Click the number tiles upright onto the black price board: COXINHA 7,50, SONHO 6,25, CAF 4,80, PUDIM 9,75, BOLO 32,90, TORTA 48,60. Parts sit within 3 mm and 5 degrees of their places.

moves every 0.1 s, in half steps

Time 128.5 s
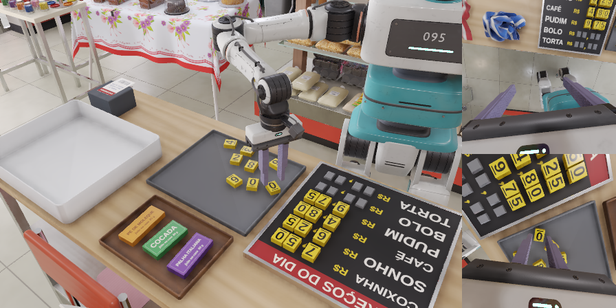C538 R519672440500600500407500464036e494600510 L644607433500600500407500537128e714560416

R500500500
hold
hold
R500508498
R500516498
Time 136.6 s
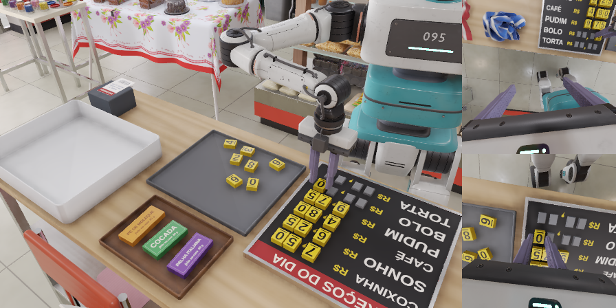C538 R550673436500600501580500440033e499602491 L644607433500600500407500537128e714560416

R498480502500500500511
R491482509
R480484519500498500500
R462488535500496500500
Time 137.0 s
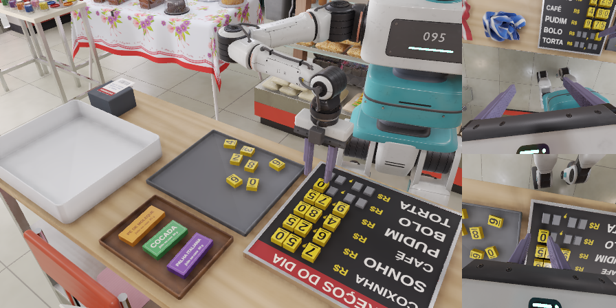C538 R547669439500600500580500441044e498600494 L644607433500600500407500537128e714560416

R445490554500494500500e476488578
R431494568500492500500e478488602
R422496575500490500500
R418498578500490500500
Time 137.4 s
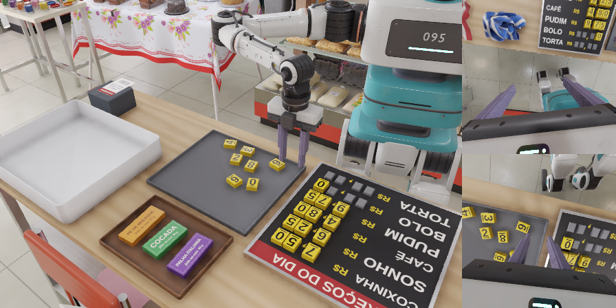C538 R531668454501600500584499446044e493598516 L644607433500600500407500537128e714560416

R418500578502490502500
R418502578502490502500
R420504578500490500500
R427508571500492500500
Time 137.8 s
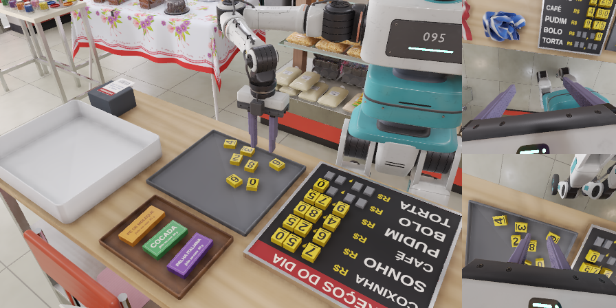C538 R513668472501600500588499452044e497599543 L644607433500600500407500537128e714560416

R440510561502492502500
R457512542
R473514524500498502500
R487514512
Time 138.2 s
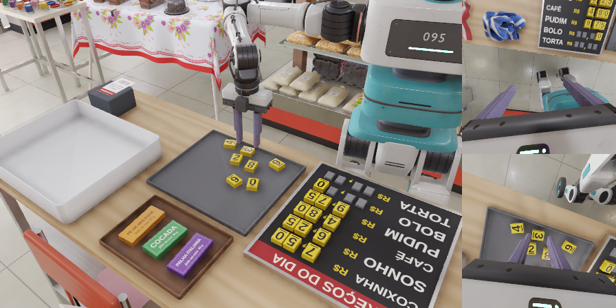C538 R505671480500600500589500455044e501598554 L644607433500600500407500537128e714560416

R497512505
R500508500
hold
hold
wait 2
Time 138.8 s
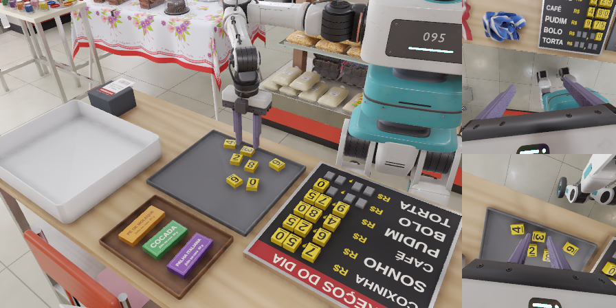C538 R505672480500600500589500455044e501598555 L644607433500600500407500537128e714560416

R500508498
R497516496
R498524498
R500526500
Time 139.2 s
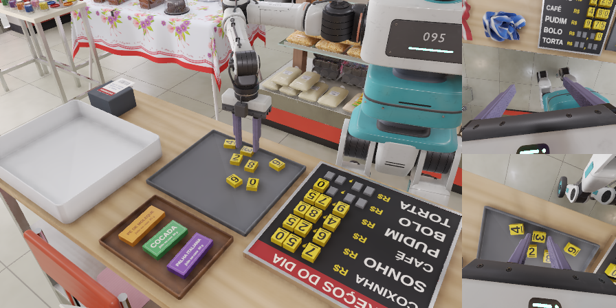C538 R505676480500600500589500455044e501598554 L644607433500600500407500537128e714560416

R500520500
R500512500
hold
hold
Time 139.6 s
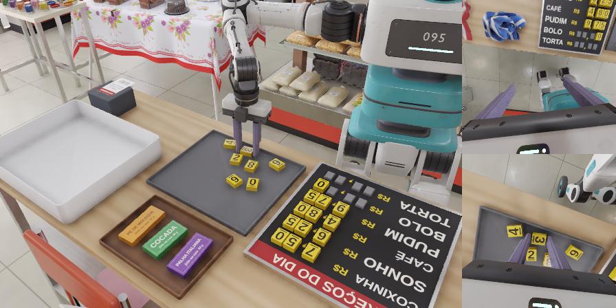C538 R505679480500600500589500455044e501598553 L644607433500600500407500537128e714560416

R500500500500500500481
hold
hold
hold
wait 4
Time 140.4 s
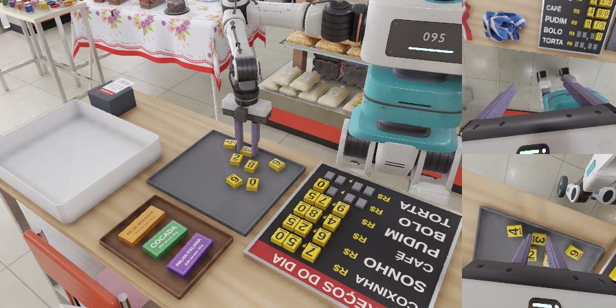C538 R505679480500600500589500455035e501598553 L644607433500600500407500537128e714560416

R500492500
R500482500
R500476500
R502472498
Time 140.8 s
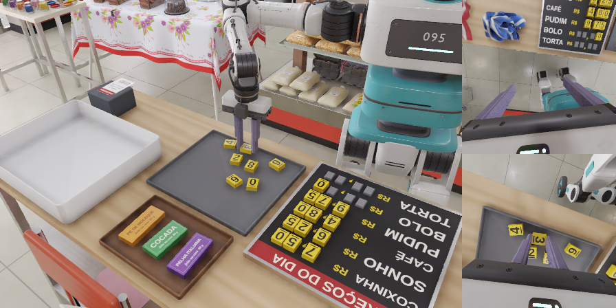C538 R505675479500600500589500455035e501598554 L644607433500600500407500537128e714560416

R509470493500506500500
R522470481500516500500
R541474464502530500500
R559478447502544500500
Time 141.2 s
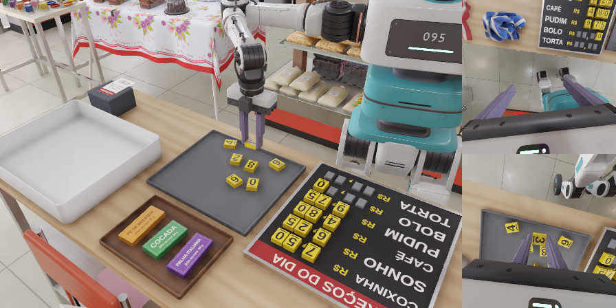C538 R510669475500600500583501444035e499598549 L644607433500600500407500537128e714560416

R574486435500554500500
R583492428498562498500e474498397
R586496424500564498500e482496383
R586498424500566500500e491498376
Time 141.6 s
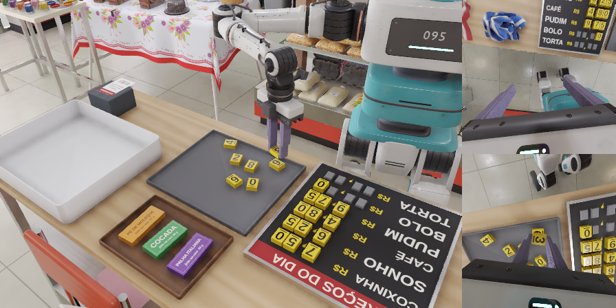C538 R527667459500600501551501414035e494598526 L644607433500600500407500537128e714559416

R588500423500566500500e501500377
R588500423498566498500e514500379
R589500425498566498500e526500381
R586500424498566500500e535500384
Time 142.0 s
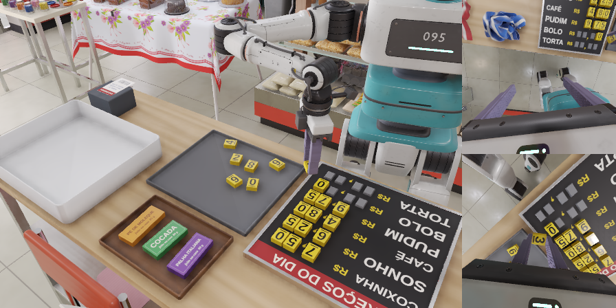C538 R547667443500600501503501400035e497598498 L644607433500600500407500537128e714560416

R586500424498566500500e545500389
R587504426500564500500e552500396
R580506433498558498500
R567510442498550498500
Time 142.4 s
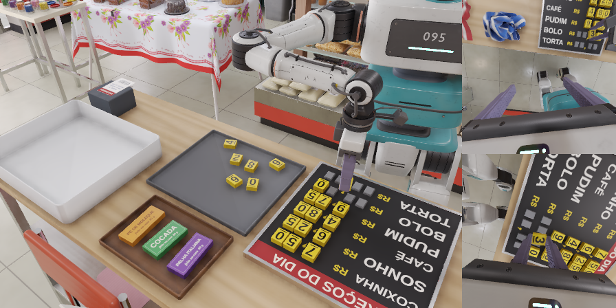C538 R566667426500600501456501410035e508598474 L644607433500600500407500537128e714560416

R547512459498536498500
R527514476498522500500
R511514488
R504512497500502500500
